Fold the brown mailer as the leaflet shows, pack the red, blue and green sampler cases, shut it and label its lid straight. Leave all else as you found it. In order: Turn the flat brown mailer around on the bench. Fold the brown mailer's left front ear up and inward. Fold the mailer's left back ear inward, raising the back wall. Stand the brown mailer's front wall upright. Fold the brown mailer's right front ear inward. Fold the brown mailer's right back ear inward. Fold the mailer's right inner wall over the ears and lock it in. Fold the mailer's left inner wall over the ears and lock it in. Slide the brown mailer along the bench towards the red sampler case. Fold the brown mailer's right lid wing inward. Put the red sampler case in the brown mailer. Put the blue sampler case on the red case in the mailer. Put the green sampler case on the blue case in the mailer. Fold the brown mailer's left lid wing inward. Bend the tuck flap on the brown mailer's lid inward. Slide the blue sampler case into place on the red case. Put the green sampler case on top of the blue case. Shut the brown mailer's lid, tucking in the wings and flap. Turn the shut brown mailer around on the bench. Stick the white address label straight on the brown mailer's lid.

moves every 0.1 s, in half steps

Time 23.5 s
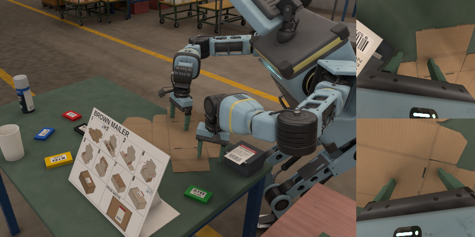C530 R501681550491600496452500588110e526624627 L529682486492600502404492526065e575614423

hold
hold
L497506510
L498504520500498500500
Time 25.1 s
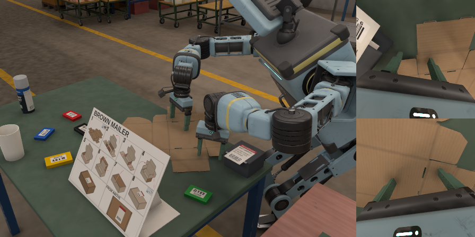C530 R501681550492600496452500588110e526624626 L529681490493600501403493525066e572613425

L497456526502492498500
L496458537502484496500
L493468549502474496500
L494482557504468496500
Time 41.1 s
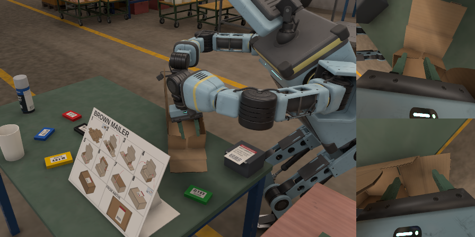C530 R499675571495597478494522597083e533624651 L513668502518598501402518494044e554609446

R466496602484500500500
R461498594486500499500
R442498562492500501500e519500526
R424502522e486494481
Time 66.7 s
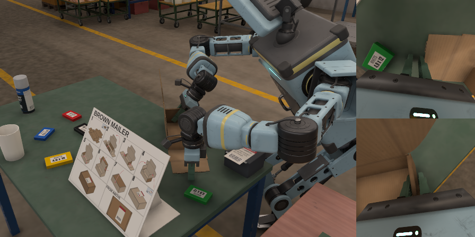C530 R494678554438578493489500599010e527626634 L512683463499600498504502600015e576618422

R498512502500500500500 L501500510
R498512502500500502497 L499500512
L497498510498500502500
L497492508499500514500
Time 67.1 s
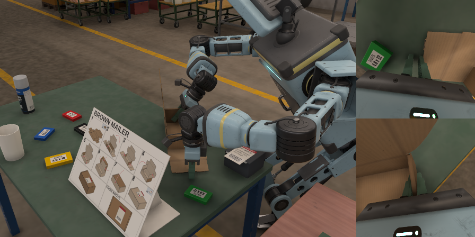C530 R494678554438578494490500600008e528627634 L512683464498600497503503600014e575618423

L497486508503500530500
L497478510504502538500
L499476512504500536500
L499474514502486522500
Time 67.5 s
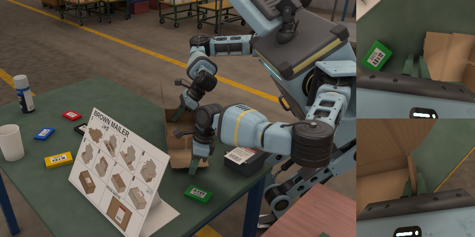C530 R494678554438578494490500600008e528627634 L512679465474597497501503600014e583618417

L502476518505472510500e498488502
L500478520510466503500
L500482524518470502500
L499486530529482505500
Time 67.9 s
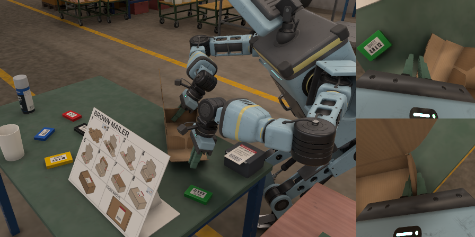C530 R494678554438578494490500600008e528626634 L513674468472596499479495598013e583616417

L498486536535496506500
L496482539531508505500
L494480541520514502525
L492472541510514501500
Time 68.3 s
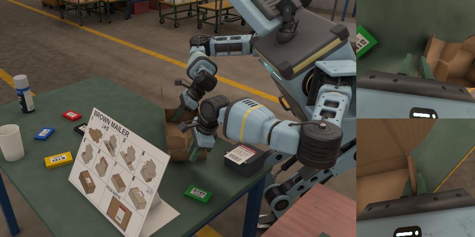C530 R494678554438578494490500600008e528626634 L512670475470594518485477596031e586617415

L493466545504514502538
L493468547
L493474545500502504500
L495484529e485486510
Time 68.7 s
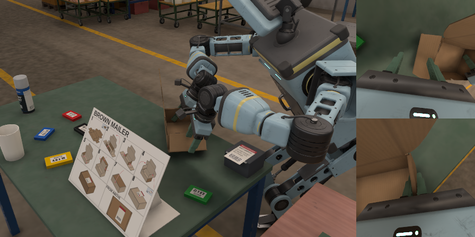C530 R494678554438578494490500600008e528626634 L511663484469593520490476597062e581615418

hold
hold
hold
L493510531515498507500
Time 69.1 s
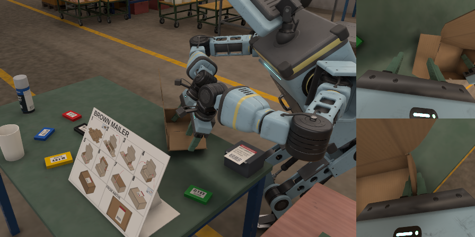C530 R494678554438578494490500600008e528627634 L511663485468592521490475596062e581614419

L488518560527498511491
L488522564529496513500
L491518553526496513494
L493510545515496511500
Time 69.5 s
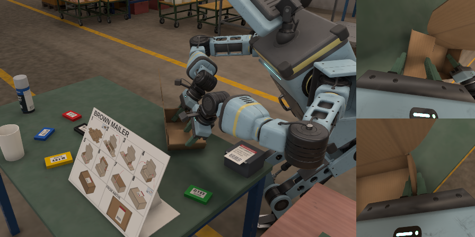C530 R494678554438578494490500600008e528627634 L509667498458583537491456589048e580619419

L492502541505496510500
L490498539497494510500
L490502535491494513496
L487508526486494516500e468496523
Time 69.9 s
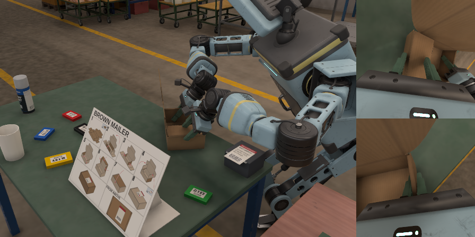C530 R494678554438578494490500600008e528627634 L507666506450580532491458590046e575621422

L486514516482492516500
L484516506476492517500
L486520497469494515494
L483526494467496513500
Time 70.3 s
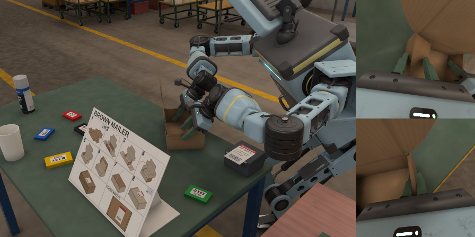C530 R494678554438578494491500600008e528627634 L505669506439578514491475596040e569620428

L481534494467496509494
L481534490466498505500
L481534490468500501493
L482532486474500497495
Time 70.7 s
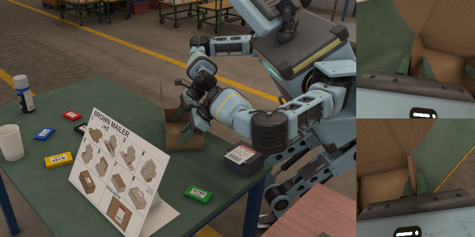C530 R494678554438578494491500600008e527627634 L502675505437577496491498600028e562621435

L484532486479500496500
L488520485486498499500
L495508486492498499470
L497500486
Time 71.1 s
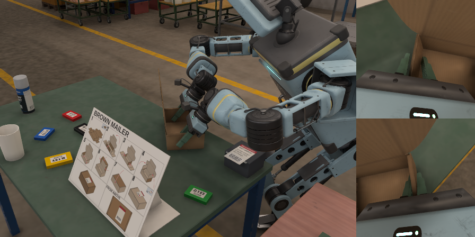C530 R494678554438578494491500600008e527627634 L501677504438578490491505599025e559621438

L496494484
hold
L497500488496498500500
hold
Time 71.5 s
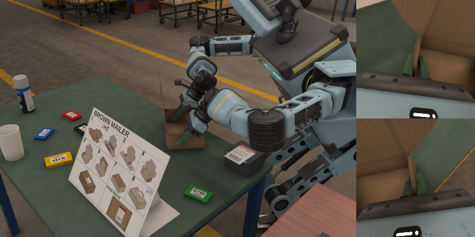C530 R494678554438578493491501600008e527627634 L501676503438578491491504600013e560620437

hold
hold
hold
L495500494
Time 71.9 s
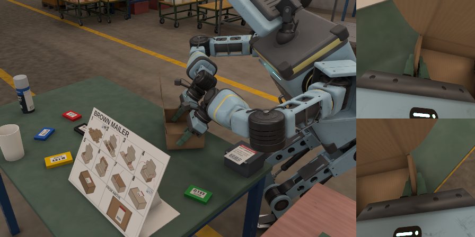C530 R494678554438578493491501600008e528627634 L501676502438578491491504600010e560620437

hold
hold
hold
hold
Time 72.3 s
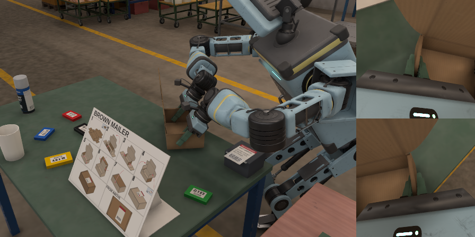C530 R494678554438578494491501600008e528627634 L500676502438578491491504599008e560620437

hold
hold
hold
hold
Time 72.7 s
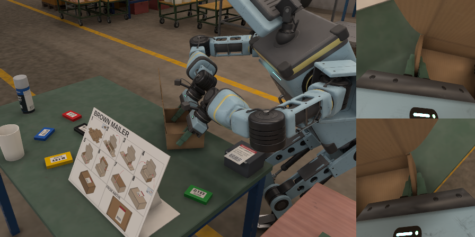C530 R494678554438578494491501600008e528627634 L500676502438578491491504599007e560620437

hold
hold
hold
L498502498496498500519
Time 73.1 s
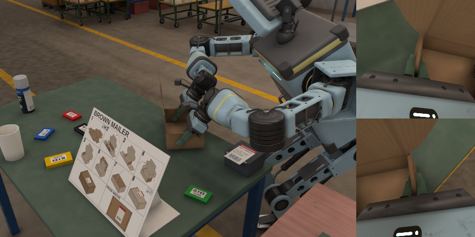C530 R494678554438578494491501600008e528627634 L500676502438578491491504599008e560620437

hold
hold
hold
hold
L496504498
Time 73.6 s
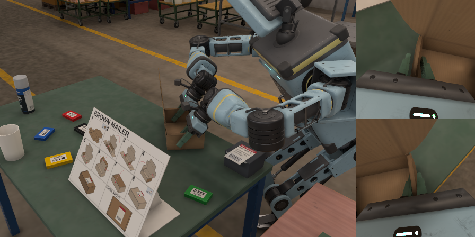C530 R494678554438578494491500600008e527627634 L500676502438578489490506599027e560620437

L492508501
L494508501500502500500
L496504500500502500473
L498500498
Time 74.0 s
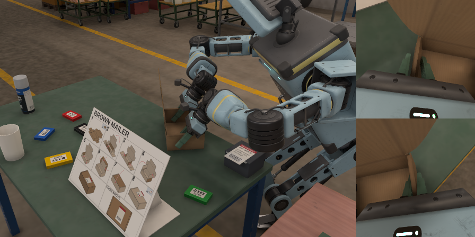C530 R494678554438578494491500600008e527627634 L500677502438578490491506599021e560621437

L498494498
L498494498
hold
hold
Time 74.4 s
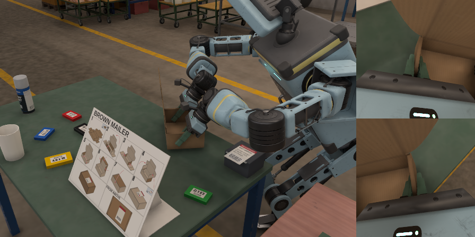C530 R494678554438578493491501600008e528627634 L500676502438578491491504600008e560620437

hold
hold
hold
hold
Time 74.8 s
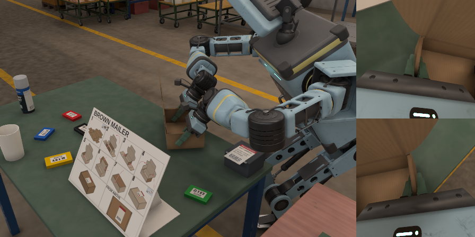C530 R494678554438578493491501600008e528627634 L500676502438578491491505599007e560620437

hold
hold
hold
hold
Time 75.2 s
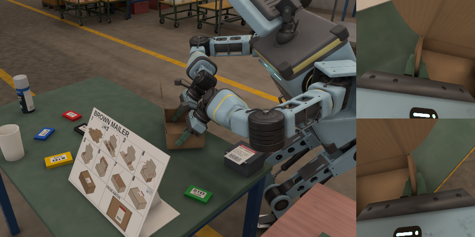C530 R494678554438578493491501600008e528627634 L500676502438578491491505599007e560620437

L498528500496500500508
L498552500
L500558500496498500508
L502568500496498496508e493524511
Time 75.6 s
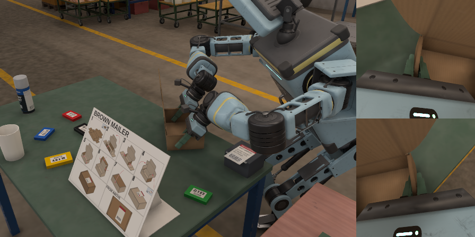C530 R494678554438578494491500600008e527627634 L499679502438578491491505599010e560622437

L500562500
L498548500498502504508
R496504500500500500500 L496504500500500500500
hold
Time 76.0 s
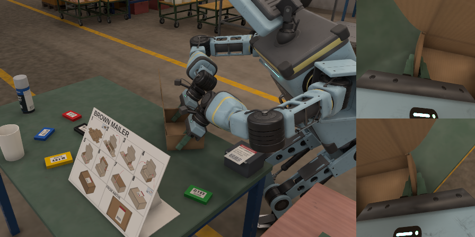C530 R494678554438578494491500600008e527627634 L500681502442581491491504600011e560621437

L492502501499500506500
hold
hold
L500494500501500508490
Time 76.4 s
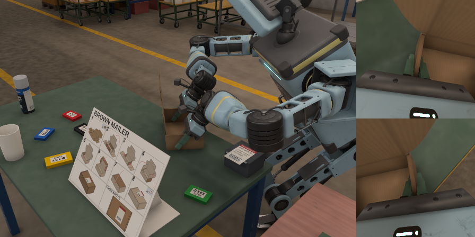C530 R494678554438578495492500600008e527627634 L499680502441580491491504599010e560621438

L500484500503500512526
L498484500
hold
hold
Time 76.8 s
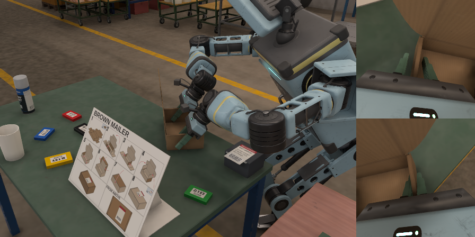C530 R494678554438578494491500600008e528626634 L499678502438578492490502600036e561621436

L500500500500500502500
hold
hold
hold
B501499501
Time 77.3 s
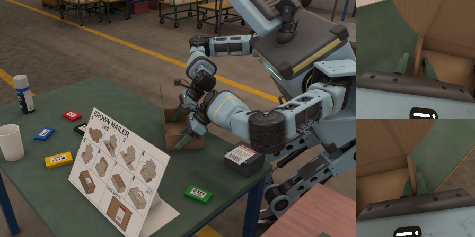C530 R494678554438578495491500600008e528626634 L499678502437577492490502600036e561621436

B502496504
B504492509
B507488514
B510484518
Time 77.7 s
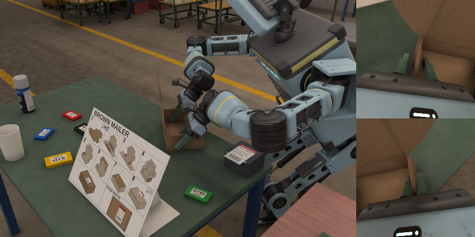C530 R491678553438578492488500599008e524627634 L499677501437577490487502599036e562621437

B513480522
B515477526
B516474530
B518471534
